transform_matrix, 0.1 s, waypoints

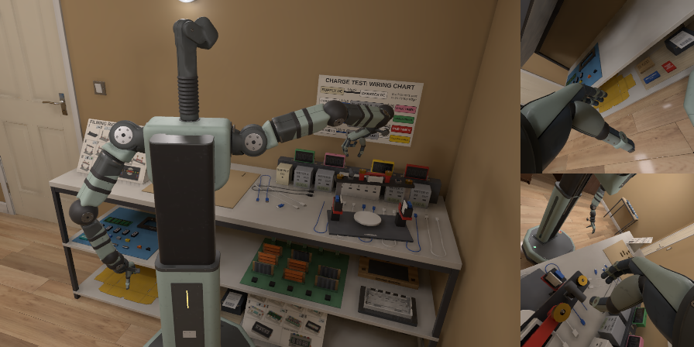R 266 -631 1096, 1 2 -100, 14 99 2, 36, tips 13 15 104, 20 63 105, 5 64 105, -8 34 56. L 167 303 528, 1 -2 -100, -100 0 -1, 81, tips 13 10 103, 18 -89 104, 3 -90 105, -11 -90 102. Base. Camera -1142 -185 1620, 91 -4 -40, -3 -100 3
right matrix: -0.989 0.145 0.005 0.266 0.145 0.989 0.021 -0.631 -0.002 0.021 -1.000 1.096; gripper: 0.036; thumb: 0.013 0.015 0.104; index: 0.020 0.063 0.105; middle: 0.005 0.064 0.105; ring: -0.008 0.034 0.056
left matrix: -0.003 -1.000 0.011 0.167 -1.000 0.003 -0.016 0.303 0.016 -0.011 -1.000 0.528; gripper: 0.081; thumb: 0.013 0.010 0.103; index: 0.018 -0.089 0.104; middle: 0.003 -0.090 0.105; ring: -0.011 -0.090 0.102
base: 0.000 0.000 0.000

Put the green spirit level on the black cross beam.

right matrix: -0.988 0.156 -0.002 0.266 0.156 0.988 0.011 -0.631 0.003 0.011 -1.000 1.096; gripper: 0.035
left matrix: -0.003 -1.000 0.011 0.167 -1.000 0.003 -0.018 0.303 0.018 -0.011 -1.000 0.528
base: 0.000 0.000 0.020
